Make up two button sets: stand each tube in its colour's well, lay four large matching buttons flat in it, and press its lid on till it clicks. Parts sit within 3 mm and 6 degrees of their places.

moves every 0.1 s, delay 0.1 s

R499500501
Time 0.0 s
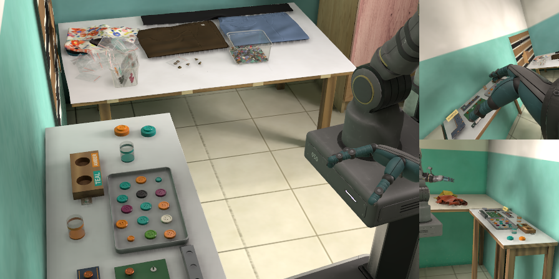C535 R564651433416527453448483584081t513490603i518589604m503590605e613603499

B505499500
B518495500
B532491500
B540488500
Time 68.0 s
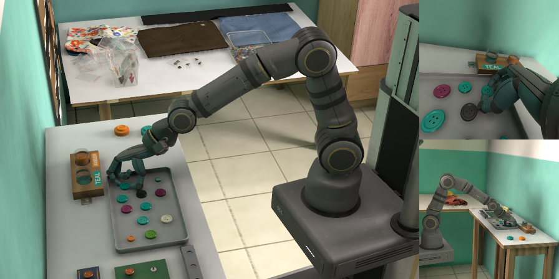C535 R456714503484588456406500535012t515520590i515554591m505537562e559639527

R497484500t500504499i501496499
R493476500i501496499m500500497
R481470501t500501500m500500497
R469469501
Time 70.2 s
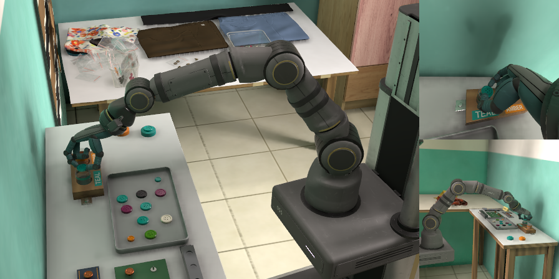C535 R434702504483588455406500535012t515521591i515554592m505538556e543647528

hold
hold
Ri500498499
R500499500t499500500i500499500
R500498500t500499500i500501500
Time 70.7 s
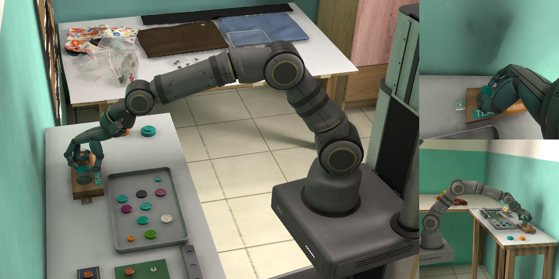C535 R434702504483588455406500535012t515521591i514554592m505538556e543647528

R501496499t500498500i500502500
R510493495501502500500t500496500i500505500m500500501
R522492489501504500500t499494501i499508500m500499503
R537494482501507500500t499496500m500499504
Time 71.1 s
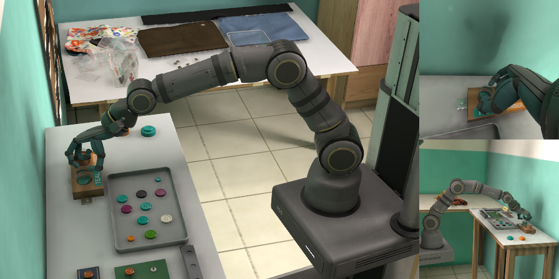C535 R437701502482588456407500537018t514517591i514559592m505537557e547645526

R547501478500508499500m500499504
R552508475500509499500t500500499m500500503
R553513474500510499500m500500502
R552516474501510499500
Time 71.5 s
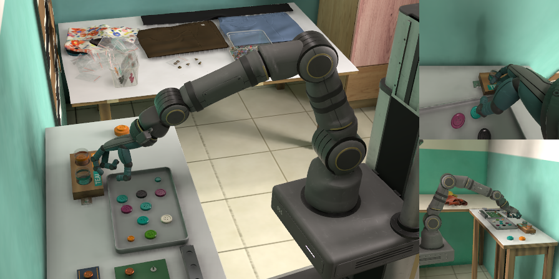C535 R458703492477588459413500549022t514516590i514563592m505536562e562638521

R550515476501509500500m500500501
R540513480500507500500
R529509486500506500500
R515505492
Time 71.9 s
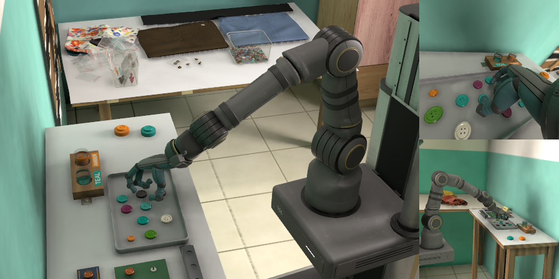C535 R472708485473588462417499556022t514516590i514563592m505536562e571636522

R506502497
hold
R500500500
hold
hold
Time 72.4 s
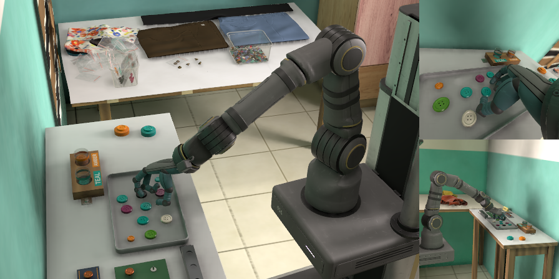C535 R473708485473589462418500557022t514516590i514563592m505536562e572636523

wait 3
R494507503500500499500
R489513505
R489516505
R494514503
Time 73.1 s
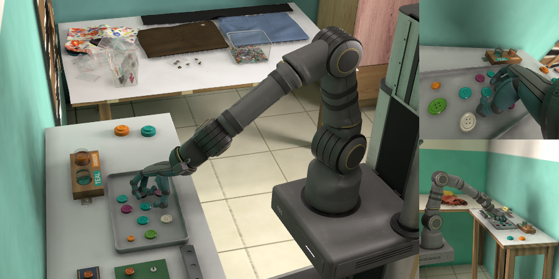C535 R470712486474589462418500557022t514516590i514563592m505536562e569637521

R498509501
hold
hold
Rt500503500i500497500
R499501500t500505500i500495500
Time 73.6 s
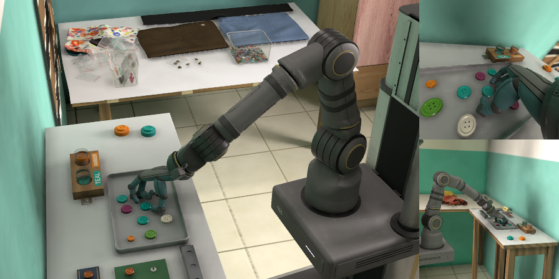C535 R470714486474589462418500557020t514517590i514562592m505536562e568637520

hold
Rt500503500i500495500
R500501500t500502500i500495500
Rt500502500i500495500
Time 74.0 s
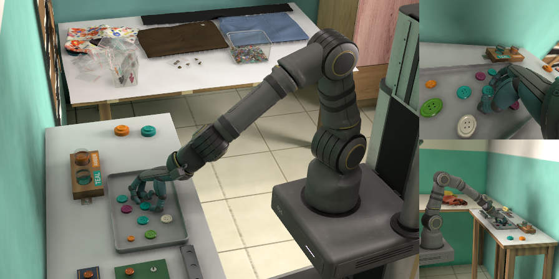C535 R470714486474589462418500557014t514521590i514557592m505536562e568637520

Rt500502500i500495500
Rt500503500i500499500
R499498500t500501499i500498499
R498493501t500502499i501497498m500500498
R494484503m500500497
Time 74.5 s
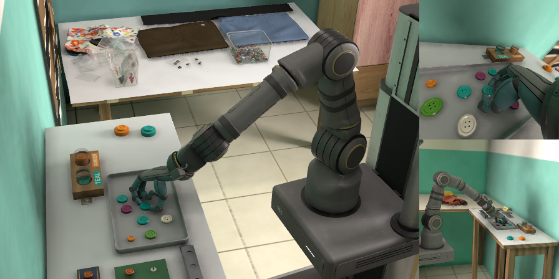C535 R470713486474589462418500557012t514522590i515555591m505536562e568637520

R487477507t500504499i501495499
R473477514t500502499i500497499m500500497
R460479520
R451482524i500497499m500500498
